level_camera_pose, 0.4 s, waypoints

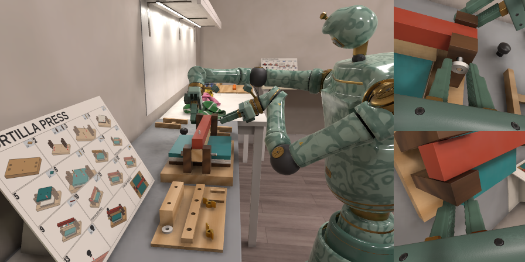R -15 276 1077, -8 76 -64, -10 -64 -76, 14. L 103 272 1062, -90 42 14, 14 -2 99, 21. Base. Camera 397, 0 29 96, 100 1 0
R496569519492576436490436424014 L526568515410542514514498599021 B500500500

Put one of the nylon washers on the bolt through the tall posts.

R496569519492577436490436424000 L524568516410542514514498599000
